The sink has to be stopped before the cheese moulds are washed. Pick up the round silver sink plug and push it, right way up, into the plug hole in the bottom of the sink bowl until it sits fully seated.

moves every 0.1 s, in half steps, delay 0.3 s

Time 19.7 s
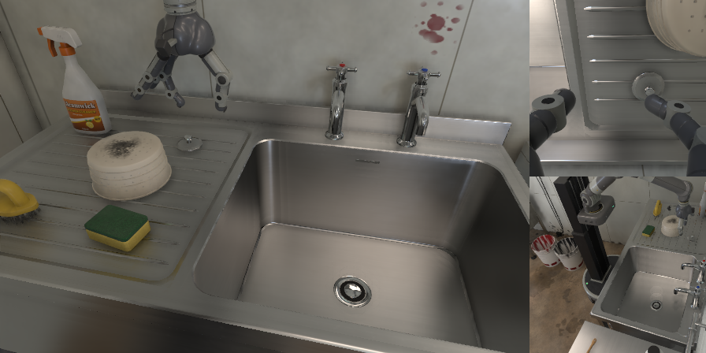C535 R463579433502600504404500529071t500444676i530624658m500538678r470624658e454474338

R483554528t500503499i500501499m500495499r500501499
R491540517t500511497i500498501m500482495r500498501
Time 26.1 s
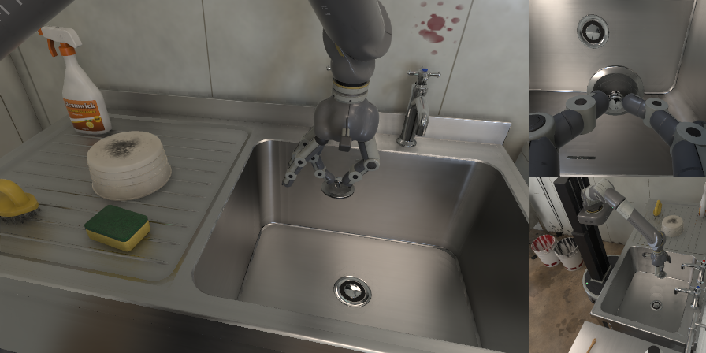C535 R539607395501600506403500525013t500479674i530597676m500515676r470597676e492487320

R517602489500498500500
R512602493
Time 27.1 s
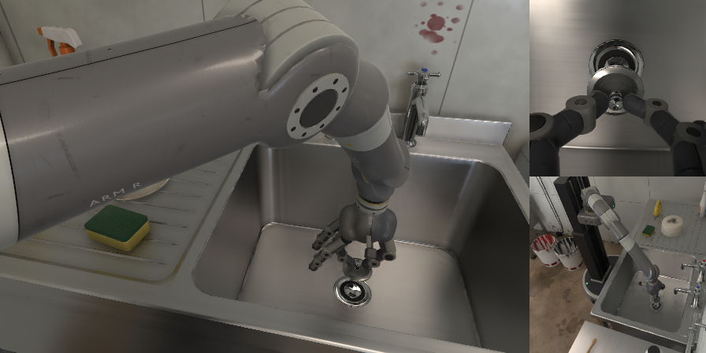C535 R553660387501600506403499523013t500479674i530597676m500515676r470597676e504528324

R500516500
hold
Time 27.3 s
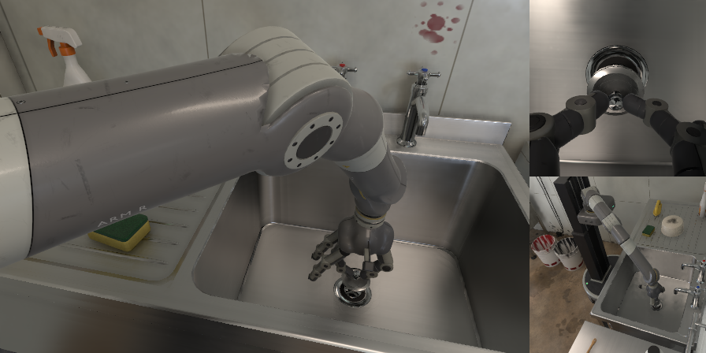C535 R553668387501600506403499523013t500479674i530597676m500515676r470597676e504535325

Rt500522491m500464480
hold
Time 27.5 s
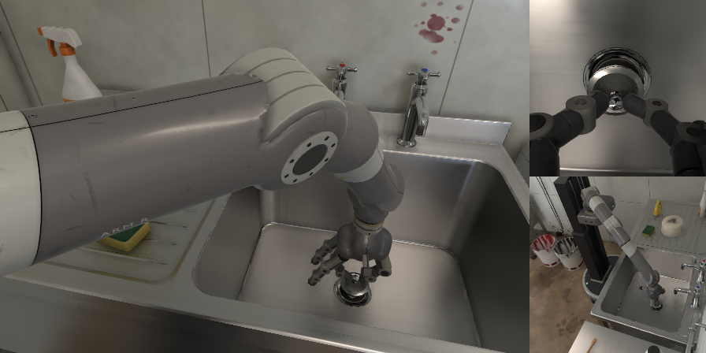C535 R553672387501600506403500523013t500479674i530597676m500515676r470597676e504539325

hold
R500502500
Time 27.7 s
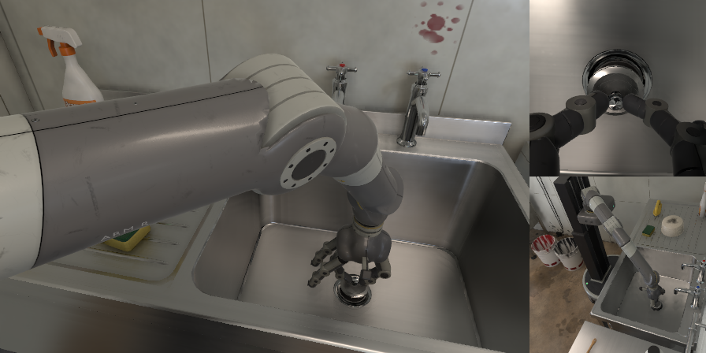C535 R553672387501600506403500523013t500479674i530597676m500515676r470597676e504540325

R498508501
R498510501
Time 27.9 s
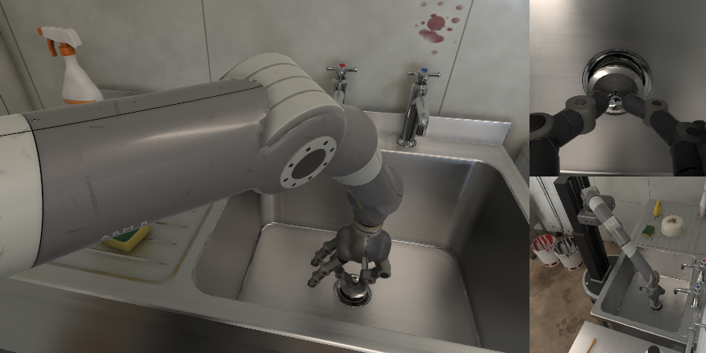C535 R553672387501600507403500523013t500478675i530597676m500515676r470597676e504539325

R498510501
R498510501
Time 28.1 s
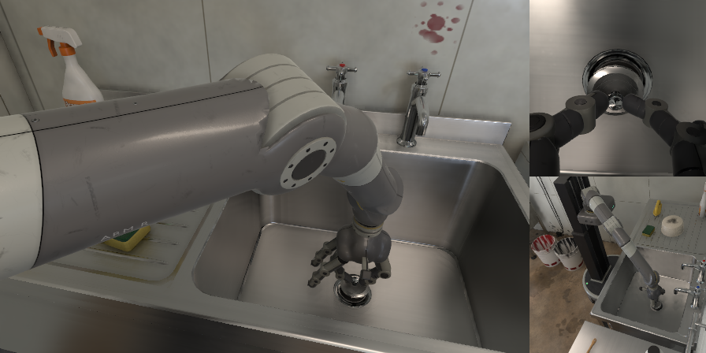C535 R553673387501600507403500523013t500478675i530597676m500515676r470597676e504540325

R500512500
R501510502
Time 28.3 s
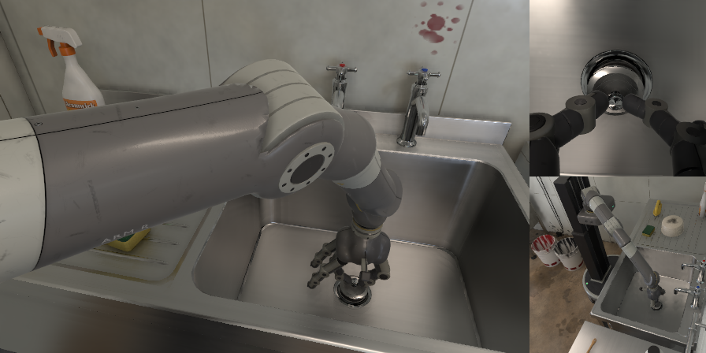C535 R553674388501600507403500523013t500478675i530597676m500515676r470597676e503541325

R500510500
R497510500
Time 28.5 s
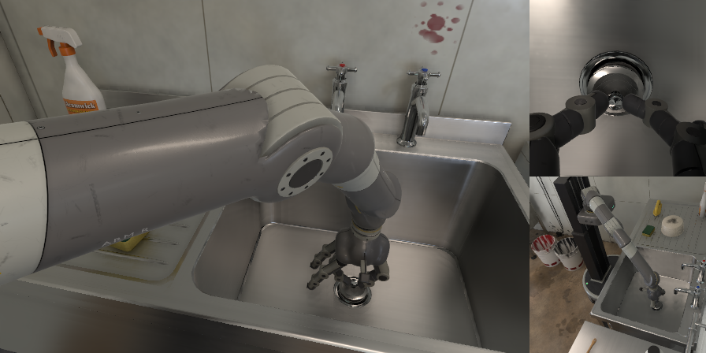C535 R553675388501600507403500523013t500478675i530597676m500515676r470597676e503542325

R500512500
R500514500
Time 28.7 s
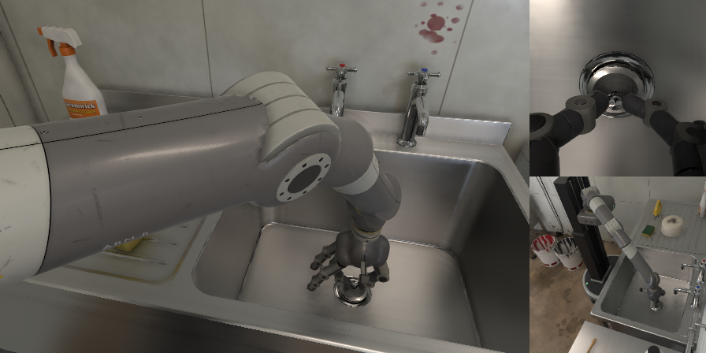C535 R553677388501600507403500523013t500478675i530597676m500515676r470597676e503544326

R500518500
R500522500
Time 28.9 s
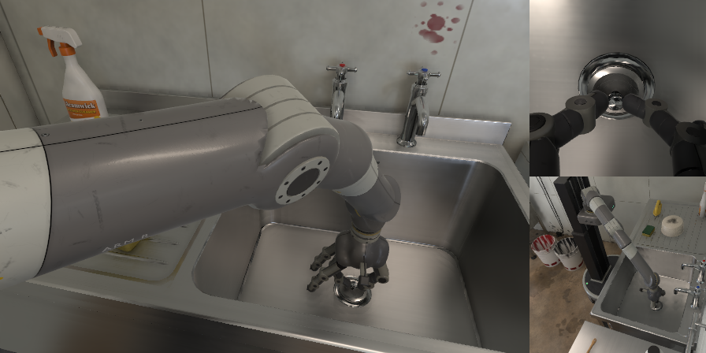C535 R553677388502600507403500523013t500478675i530597676m500515676r470597676e503544326

R500500500
hold
